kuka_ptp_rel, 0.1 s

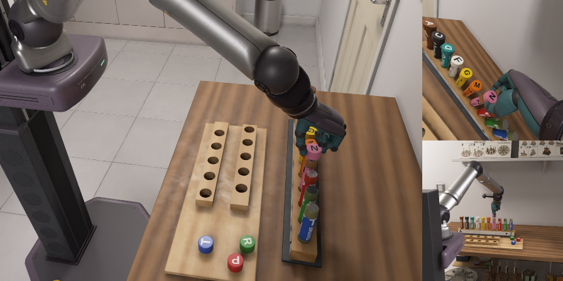R joints 23 54 6 63 32 38 -63, 721 -151 165, 0 -1 -100, 93 36 0, 16, tips 15 25 124, 15 67 125, 7 44 69, -10 41 61, -21 40 55. Torso joints 776. Base. Camera 613 -753 685, -14 74 -65, 98 18 -1

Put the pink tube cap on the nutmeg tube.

PTP_REL {A1 0.04, A2 0.21, A3 0.07, A4 -0.03, A5 0.03, A6 -0.16, A7 -0.12}
GRIP(1.0)
